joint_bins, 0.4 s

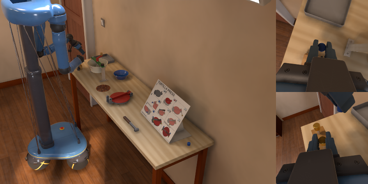R joints -46 -4 89 51 -34 -58, 359 216 101, 24 88 -42, 97 -26 1, 21. L joints 7 -20 129 0 -74 1, 429 260 151, 57 7 -82, 13 -99 1, 21. Torso joints 816. Base. Camera -562 -2433 1375, 45 73 -51, 86 -52 1

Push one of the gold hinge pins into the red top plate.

130 121 167 99 105 171 0 124 176 119 127 90 128 0 128 128 128 128
